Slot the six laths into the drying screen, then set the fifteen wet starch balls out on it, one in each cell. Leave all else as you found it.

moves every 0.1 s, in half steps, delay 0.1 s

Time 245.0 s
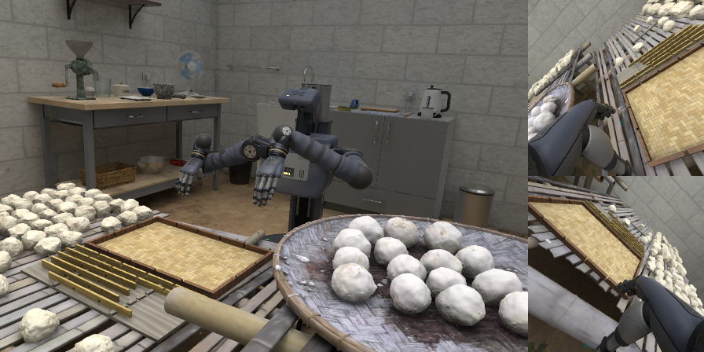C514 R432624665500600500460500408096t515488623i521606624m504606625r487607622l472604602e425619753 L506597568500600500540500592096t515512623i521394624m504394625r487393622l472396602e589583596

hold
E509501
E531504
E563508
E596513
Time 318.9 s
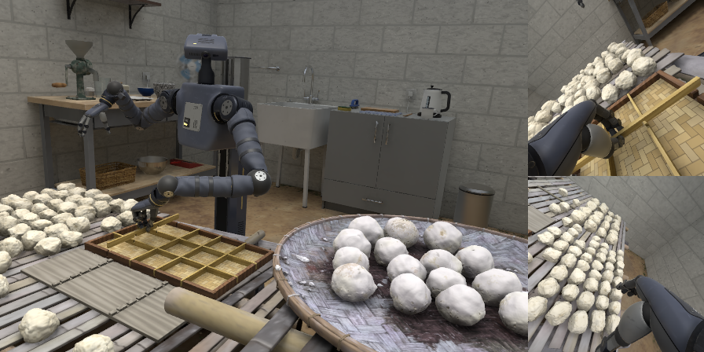C514 R316574701500600500429500429096t515488623i521606624m504606625r487607622l472604602e343570785 L401641595491599505585511449001t515461624i524445625m506445625r490457556l479459552e500593597

Ll501500502
hold
hold
hold
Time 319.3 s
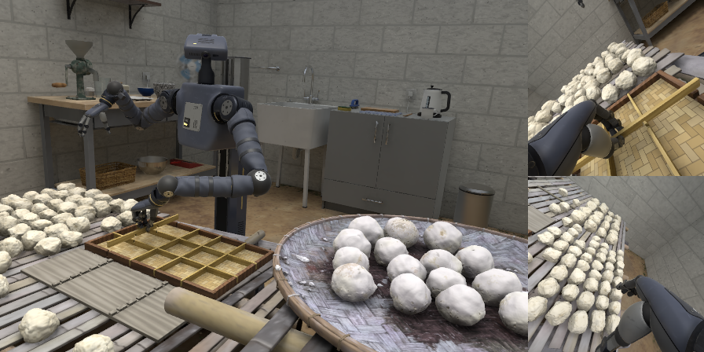C514 R316574701500600500429500429096t515488623i521606624m504606625r487607622l472604602e343570785 L401641595491599505585511449001t515461624i524445625m506445625r490457556l479459553e500593597

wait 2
L500506496500504496500
L501512494501506494500
L500514498
L498512500
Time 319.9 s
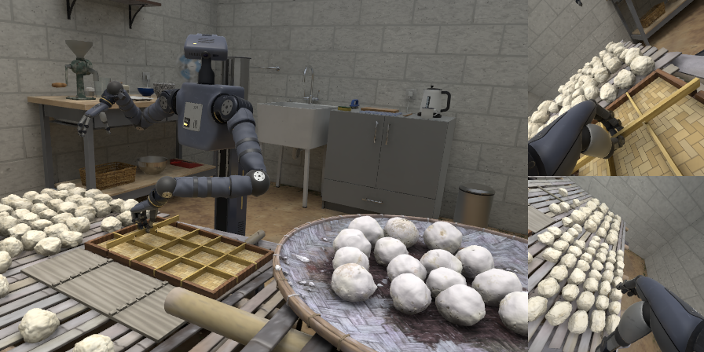C514 R316574701500600500429500429096t515488623i521606624m504606625r487607622l472604602e343570785 L401642594493600506584509447001t515461624i524445625m506445625r490457556l479459554e499594597

L498510502
L496508502
L498508502
L498506502
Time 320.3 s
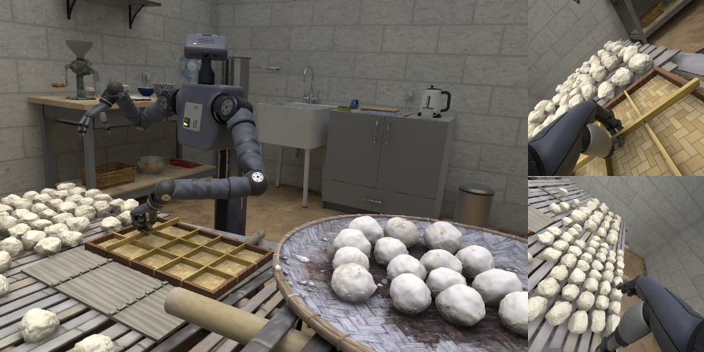C514 R316574701500600500429500429096t515488623i521606624m504606625r487607622l472604602e343570785 L401644594494600506584508447001t515461624i524445625m506445625r490457556l479459554e498594597

L500508500
L502510498
L502512500
L500512500
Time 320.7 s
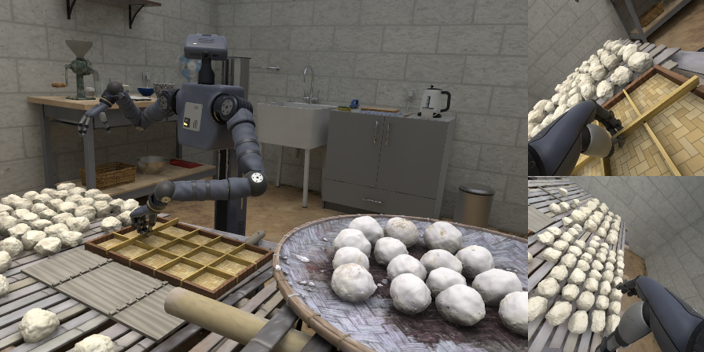C514 R316574701500600500429500429096t515488623i521606624m504606625r487607622l472604602e343570785 L401646594494600506584508447001t515461624i524445625m506445625r490457556l479459554e498595598

L500514500
L500514500
hold
L500504500
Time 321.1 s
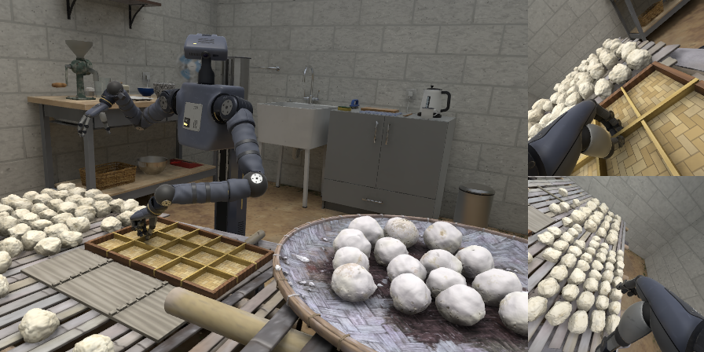C514 R316574701500600500429500429096t515488623i521606624m504606625r487607622l472604602e343570785 L400649594494600506584509447001t515462624i524445625m506446625r490457556l479459554e497596598

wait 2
Lt501489496i499505498m500505497l500501501
Lt500496499i500502499m500502499
Lt500501500i500499500m500499500l500499500
Lt500502500i500498500m500498500l500499500
Lt500503500i500496500m500496500
Lt500504500i500496500m500496500
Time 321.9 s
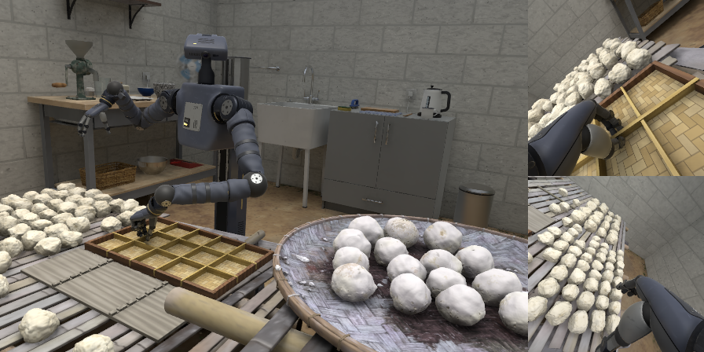C514 R316575701500600500429500429096t515488623i521606624m504606625r487607622l472604602e343570785 L400649594494600506584508447004t515464625i524444625m507444625r490457556l478459554e497596598

Lt500506500i500495500m500495500r500502503l501501502
Lt500506500r500501503l501502503
Lt500506500r500502507l501501504
Lr500501504l501501503
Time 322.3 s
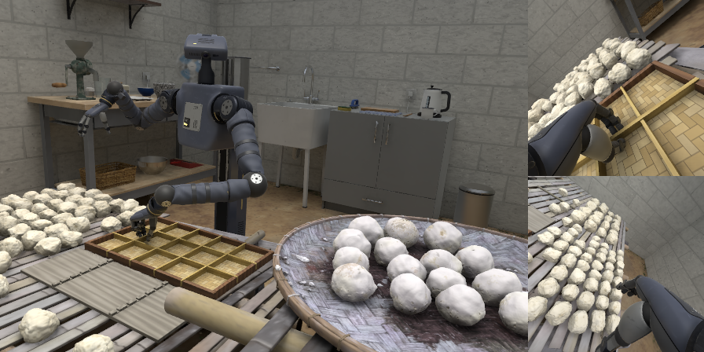C514 R316574701500600500429500429096t515488623i521606624m504606625r487607622l472604602e343570785 L400649594494600506584508447013t515468624i524439625m507439625r490458558l479460556e497596598

L500496500l500500502
L500478500r500500502
L500452498t500499500l500500501
L503422492500490502500t500497500r500500502
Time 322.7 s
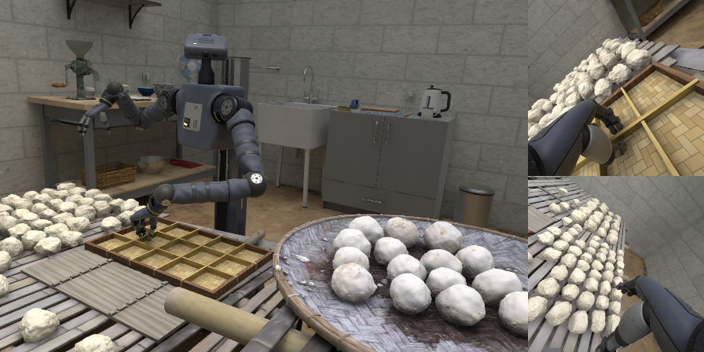C514 R316574701500600500429500429096t515488623i521606624m504606625r487607622l472604602e343570785 L400647594494600506584508447018t515471624i524438625m507438625r490459562l478461559e497595598

L505402484500478504500r500500502
L510396475500462504500
L513396467499450506500
L513398463499446508500r500501501
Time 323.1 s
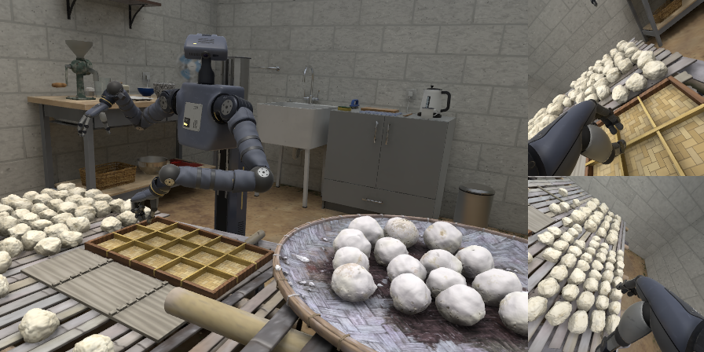C514 R316574701500600500429500429096t515488623i521606624m504606625r487607622l472604602e343570785 L402628591491599504592510461015t515469624i524438625m507438625r490459565l479461559e504589594

L513398463499446508500e535472495
L513398463499446508500e522476496
L513400463499446508500
L511400463499446508500
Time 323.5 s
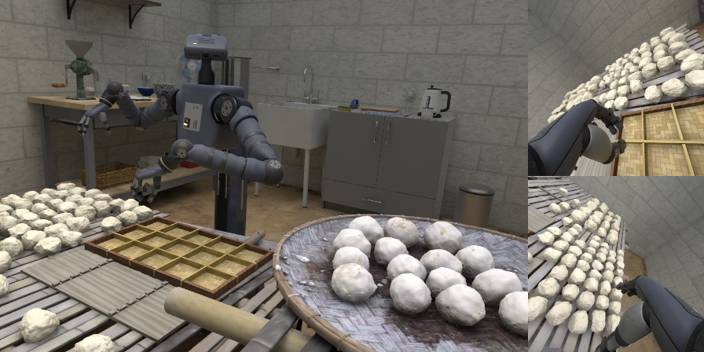C514 R316574701500600500429500429096t515488623i521606624m504606625r487607622l472604602e343570785 L404606583484599498599516500015t515469624i524438625m507438625r490460566l479461559e511582593

L511398463499446506500
L511398463497444506500
L511400463497446508500
L511408467499450508500
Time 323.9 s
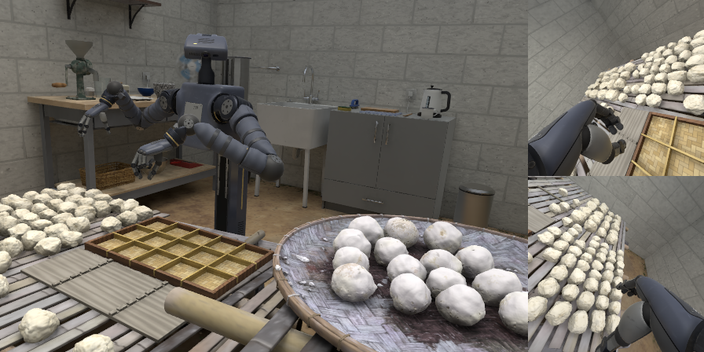C514 R316574701500600500429500429096t515488623i521606624m504606625r487607622l472604602e343570786 L407584574482598489590521539015t515469624i524438625m507438625r490460566l479461559e509578589

L511420471499456506500
L506440478500468504500
L503460486500478502500
L503480492
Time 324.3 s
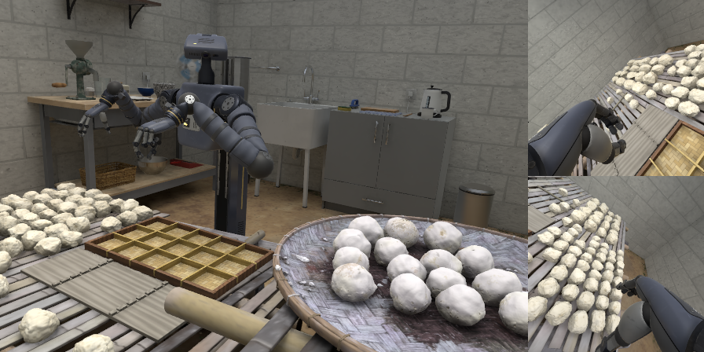C514 R316574701500600500429500429096t515488623i521606624m504606625r487607622l472604602e343570786 L409566568481597483572526565015t515469624i524438625m507438625r490460566l479461559e500574582

hold
hold
hold
R500496500 L500496500
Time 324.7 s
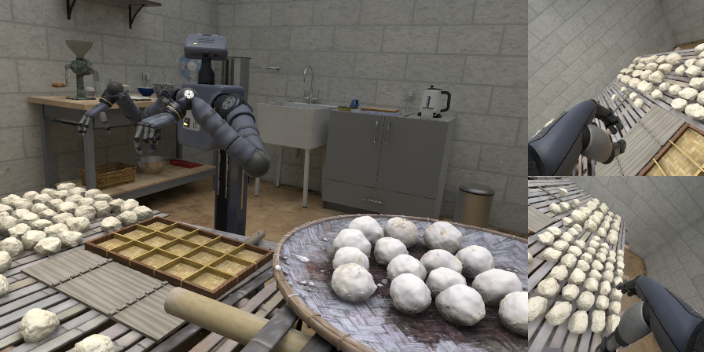C514 R316574701500600500429500429096t515488623i521606624m504606625r487607622l472604602e343570785 L409564567482597482569526568015t515469624i524438625m507438625r490460566l479461559e498573581

R500484500e500484500 L500484500e496488500
R500468500e500468500 L500468500e496472502
R500454500e498454500 L500454502e496458500
R502446500e494448499 L500446502e494452495
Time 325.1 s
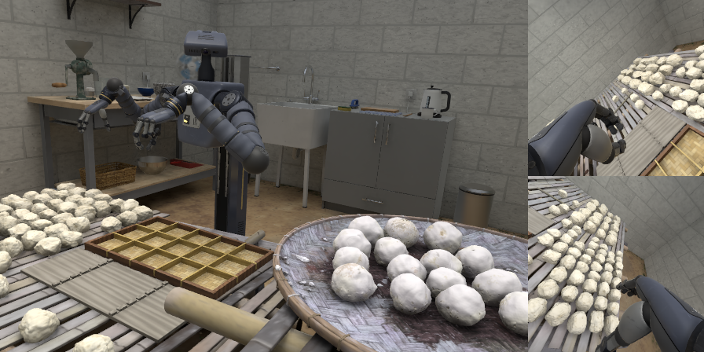C514 R316569701500600500429500429096t515488623i521606624m504606625r487607622l472604602e342566785 L409559567482597482569526568015t515469624i524438625m507438625r490460566l479461559e497570581

R500450500e496452500 L500450500e496454496
R500458500e500460500 L500458498e500458500
R500462500e502462500 L500462500e502460502
R500464500e504462500 L500464500e504460502
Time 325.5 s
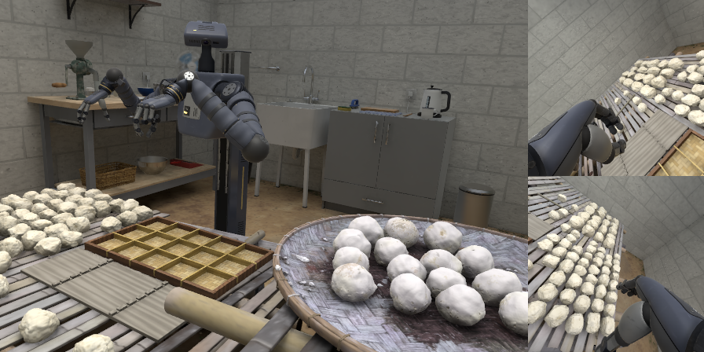C514 R316559701500600500429500429096t515488623i521606624m504606625r487607622l472604602e342556785 L409548567482597482569526568015t515469624i524438625m507438625r490460566l479461559e496560580

R500474500e508470501 L500472500e508466505
R500488500
hold
R500500500
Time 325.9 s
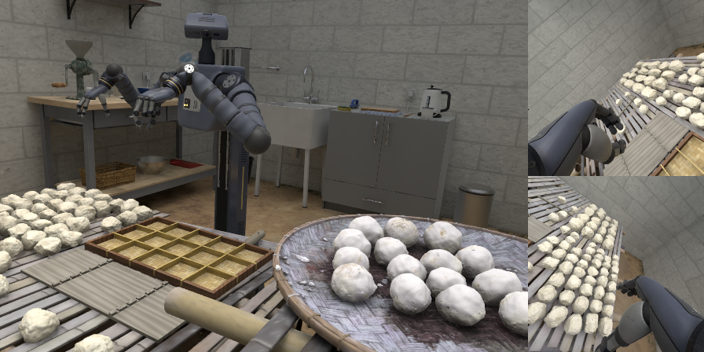C514 R316555701500600500429500429096t515488623i521606624m504606625r487607622l472604602e343549785 L409544567482597482569526568015t515469624i524438625m507438625r490460566l479461559e497553581

L500498500
hold
Le504492498
Le523466492
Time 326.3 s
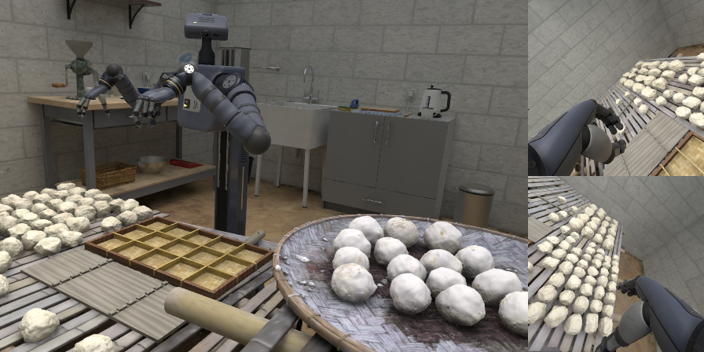C514 R316555701500600500429500429096t515488623i521606624m504606625r487607622l472604602e343550785 L409544567482597482569526568015t515469624i524438625m507438625r490460566l479461559e497553581

Le539442487
Le541432489
Le537432493
Le533436495
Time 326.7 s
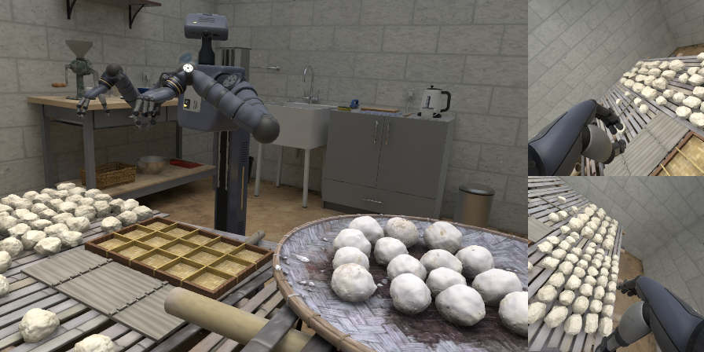C514 R316554701500600500429500429096t515488623i521606624m504606625r487607622l472604602e343550785 L409544567482597482569526568015t515469624i524438625m507438625r490460566l479461559e504543579

Le530442497
Le520448500
Le518454500
Le512458501
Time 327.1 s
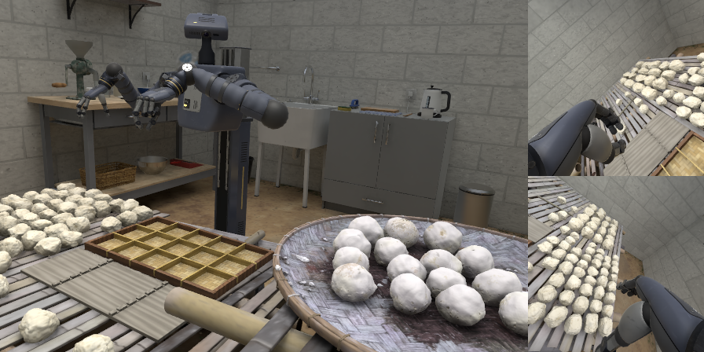C514 R316554701500600500429500429096t515488623i521606624m504606625r487607622l472604602e343550785 L409544567482597482569526568015t515469624i524438625m507438625r490460566l479461559e510531578

Le512466501
Le508464503
Le506470503
Le508468501
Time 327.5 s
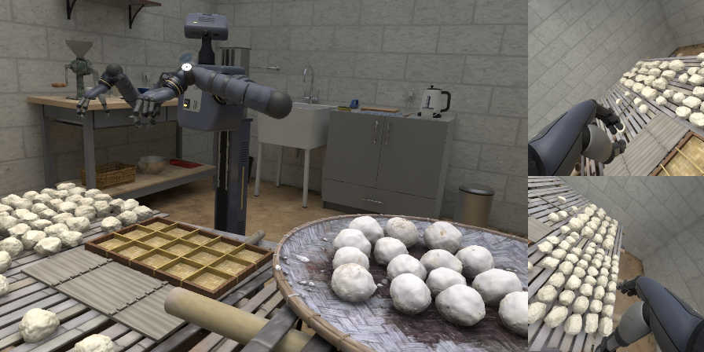C514 R316554701500600500429500429096t515488623i521606624m504606625r487607622l472604602e343550785 L409544567482597482569526568015t515469624i524438625m507438625r490460566l479461559e513523578

Le510472501
Re498500498 Le506474503
Re500498498 Le504474502
L502500500500498500500e504474504
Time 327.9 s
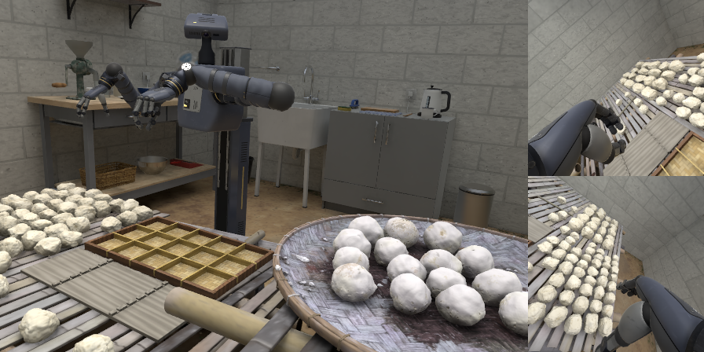C514 R316554701500600500429500429096t515488623i521606624m504606625r487607622l472604602e342550785 L409544567482597482569526568015t515469624i524438625m507438625r490460566l479461559e514517579

Le506478503
L500500500e506482503
Le500484502
hold
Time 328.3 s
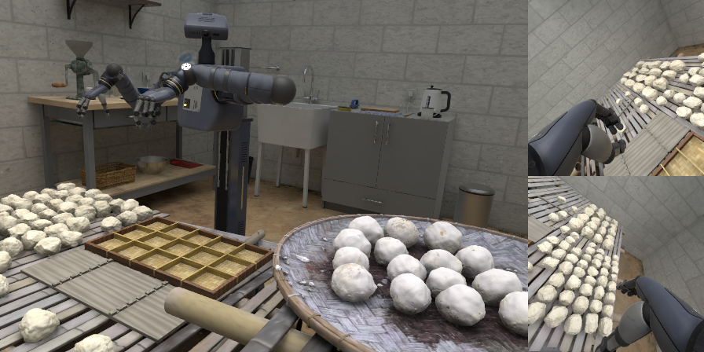C514 R316555701500600500429500429096t515488623i521606624m504606625r487607622l472604602e343550785 L409544567482597482568526568015t515469624i524438625m507438625r490460566l479461559e515512580

hold
hold
B499500499
B497500494
B493500487
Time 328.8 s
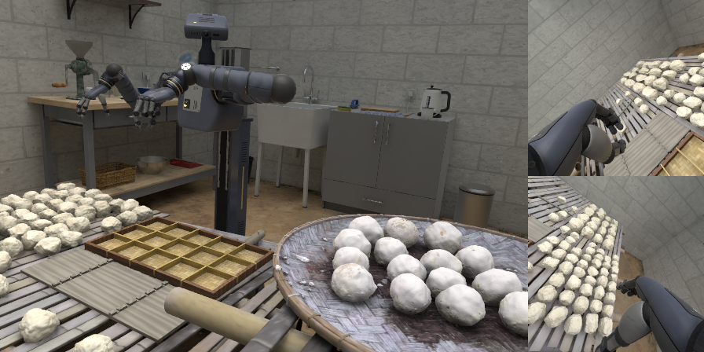C514 R316555701500600500429500430096t515488623i521606624m504606625r487607622l472604602e343550785 L409544567482597482568526568015t515469624i524438625m507438625r490460566l479461559e515511580

B488500480
B484500473
R502498504 L500498502 B480501466
B476501459
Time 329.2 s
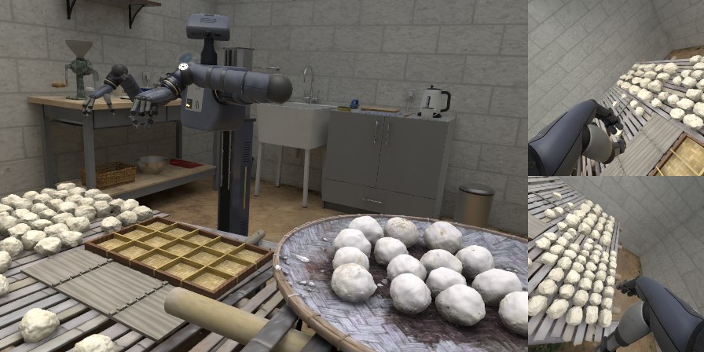C514 R319555711500600500425500433096t515488623i521606624m504606625r487607622l472604602e351550794 L405544572481597483572526565015t515469624i524438625m507438625r490460566l479461559e512511579

B473501454
R502500502 L502498502 B469501449
B466502443
L500498502 B463502437
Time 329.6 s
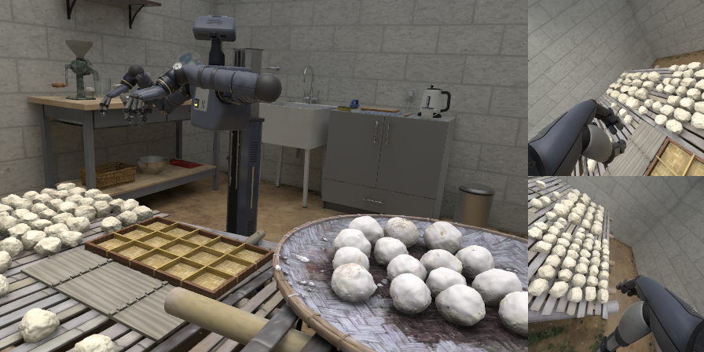C514 R330555737500600500417500444096t515488623i521606624m504606625r487607622l472604602e373550814 L396544587479597485580526554015t515469624i524438625m507438625r490460566l479461559e502511579

L500498502500502500500 B461502433
B458503430
R502498501 L502500500 B456503425
B454503423
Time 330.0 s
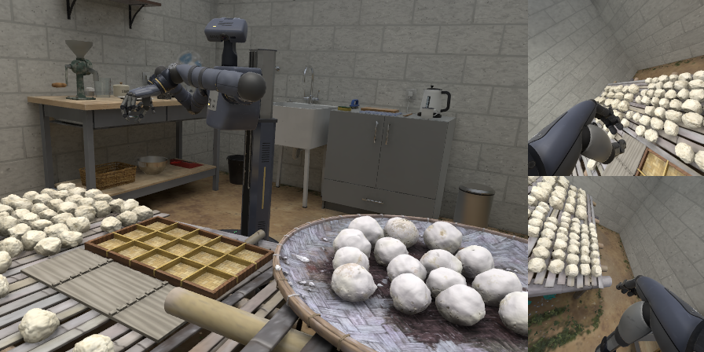C514 R352555771500600500408500462096t515488623i521606624m504606625r487607622l472604602e409550838 L386544611476597490590526536015t515469624i524438625m507438625r490460566l479461559e489511582

B452504421
L500500500 B451504418
B451504417
B450504418
